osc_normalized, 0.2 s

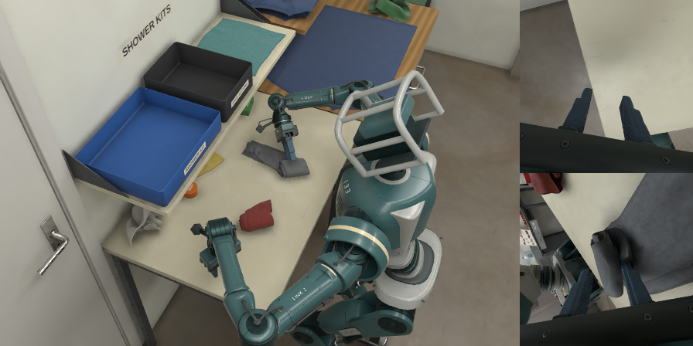R 394 -246 825, -54 62 -57, 38 -43 -82, 40. L 397 289 888, 6 -3 -100, -43 -90 0, 38. Base. Camera -55 982 2255, 28 -59 -76, -91 -41 -1

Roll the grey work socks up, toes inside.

[-0.001, 0.000, 0.004, 0.000, 0.000, 0.000, 0.27, 0.000, 0.000, 0.000, 0.000, 0.000, 0.000, 0.30, 0.000, 0.000, 0.000]
